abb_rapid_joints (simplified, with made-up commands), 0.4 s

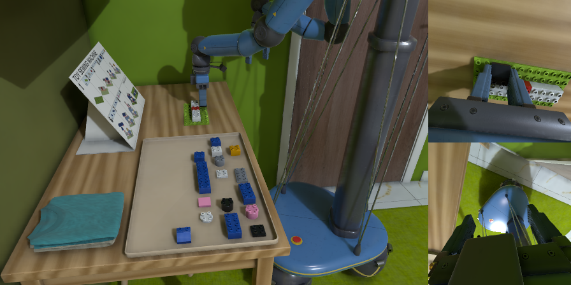R joints 12 -15 127 0 -112 27, 326 -266 158, 0 1 -100, -63 -78 0, 94. L joints -30 28 51 0 -79 48, 520 -42 36, 0 0 -100, -30 95 0, 30. Torso joints 748. Base. Camera 194 1153 574, 20 -84 -51, -98 -22 -2
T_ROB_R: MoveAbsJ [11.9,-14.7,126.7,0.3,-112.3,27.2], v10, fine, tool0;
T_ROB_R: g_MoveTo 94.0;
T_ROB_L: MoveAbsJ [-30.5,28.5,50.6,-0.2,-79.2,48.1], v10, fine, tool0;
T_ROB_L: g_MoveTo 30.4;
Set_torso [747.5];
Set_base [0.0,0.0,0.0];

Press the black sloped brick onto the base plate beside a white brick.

T_ROB_L: MoveAbsJ [-30.4,29.0,48.4,-0.2,-77.4,48.1], v30, fine, tool0;
T_ROB_L: g_MoveTo 1.4;
Set_base [0.0,-0.1,0.0];
